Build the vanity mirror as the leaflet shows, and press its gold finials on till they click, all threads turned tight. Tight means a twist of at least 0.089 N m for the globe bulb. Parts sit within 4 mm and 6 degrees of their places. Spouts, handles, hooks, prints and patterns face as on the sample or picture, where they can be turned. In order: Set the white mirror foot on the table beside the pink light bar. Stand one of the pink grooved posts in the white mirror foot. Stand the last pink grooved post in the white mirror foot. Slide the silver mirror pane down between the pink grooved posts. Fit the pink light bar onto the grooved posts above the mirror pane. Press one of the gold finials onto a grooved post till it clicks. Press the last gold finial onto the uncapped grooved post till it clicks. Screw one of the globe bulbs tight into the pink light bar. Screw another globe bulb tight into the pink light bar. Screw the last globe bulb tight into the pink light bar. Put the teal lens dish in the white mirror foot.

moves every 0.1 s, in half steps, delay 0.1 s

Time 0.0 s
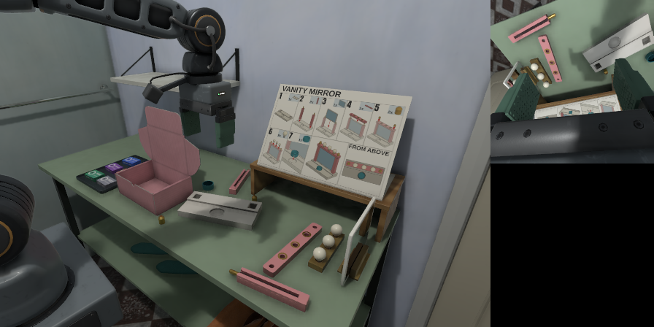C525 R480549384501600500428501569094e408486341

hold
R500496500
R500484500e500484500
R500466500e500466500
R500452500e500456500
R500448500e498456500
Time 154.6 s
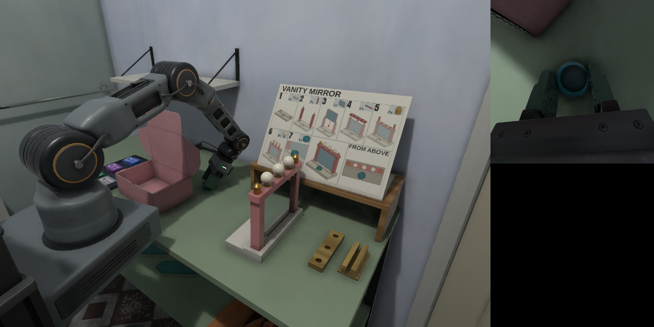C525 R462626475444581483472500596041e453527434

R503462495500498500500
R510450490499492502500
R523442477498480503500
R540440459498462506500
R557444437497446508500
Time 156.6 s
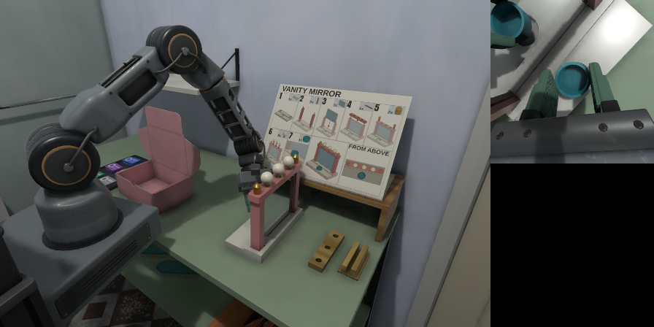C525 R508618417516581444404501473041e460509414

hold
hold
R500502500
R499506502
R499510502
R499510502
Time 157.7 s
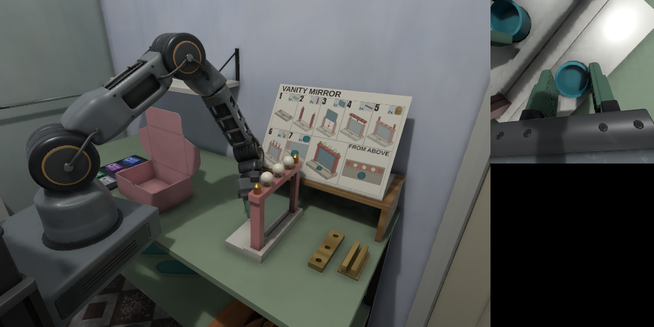C525 R508622417516581444404501473041e462512415

hold
R500500500
hold
hold
R500500500
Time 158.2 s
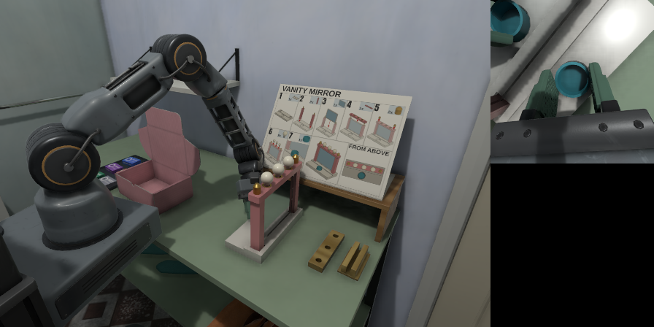C525 R508623417516581444404501473041e462512415

hold
hold
R500500500500500500514
hold
hold
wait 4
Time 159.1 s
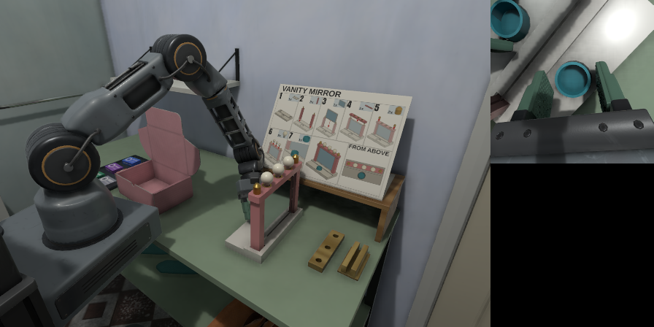C525 R508623417516581444404501473055e462512415

R499490502
R498476503
R489464509
R477456516
R460454526
R448456535
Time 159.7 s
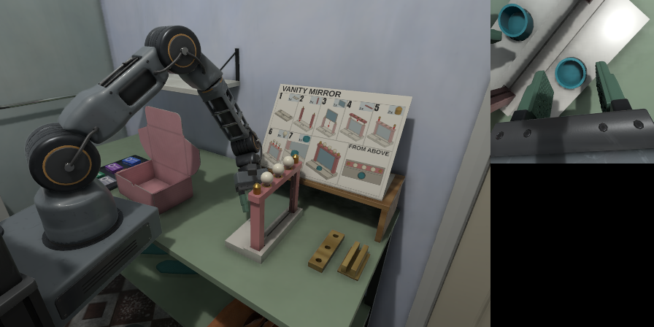C525 R505615420517581444404501473055e456505415

R444460537
R452466532
R464476524
R477484516
R487492508
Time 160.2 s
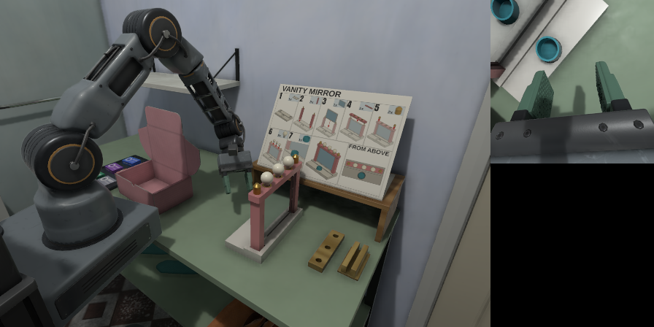C525 R493606428517581444404501473055e447499416

hold
hold
hold
hold
hold
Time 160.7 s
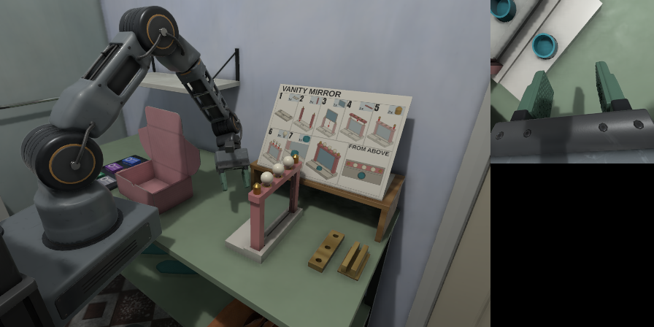C525 R492605429516581444404501473055e447499416

hold
hold
hold
hold
hold
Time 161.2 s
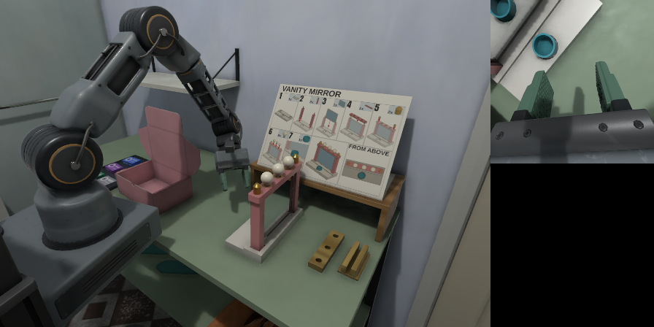C525 R492605429516581444404501473055e447499416

done
